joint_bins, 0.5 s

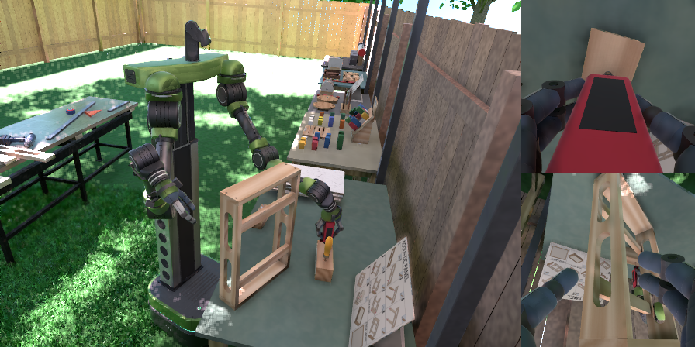R joints 53 26 130 38 -109 -153, 451 -475 1211, 39 41 -82, -77 63 -5, 55, tips 0 -37 145, 12 35 146, -12 36 147. L joints -17 44 49 -33 -69 -125, 746 75 927, -1 2 -100, 84 55 0, 35, tips 0 25 144, 12 -27 146, -12 -27 146. Torso joints 672. Base. Camera 1135 -1167 1867, -46 76 -46, 84 55 6

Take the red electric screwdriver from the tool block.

128 128 128 128 128 128 112 128 128 128 128 128 128 128 128 128 130 128 166 133 94 108 40 128 128 128 128 128 128 128 128 128 128 128 128 128
